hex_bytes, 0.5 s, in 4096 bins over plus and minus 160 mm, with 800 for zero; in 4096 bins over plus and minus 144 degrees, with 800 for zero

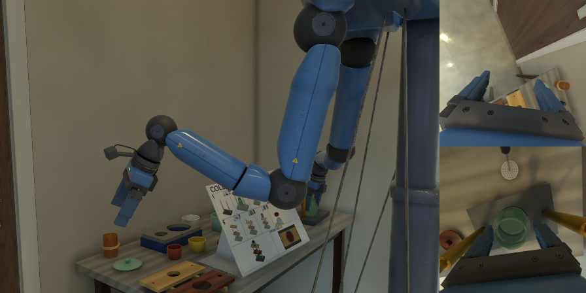R 416 471 1754, -16 98 13, 64 0 77, 83. L -245 262 936, -48 88 4, -31 -21 93, 94. Base. Camera 531, 0 11 99, 100 0 0

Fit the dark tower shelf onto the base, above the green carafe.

7047174647EA7F57E91EE41988F88E82D7D952633D800800800
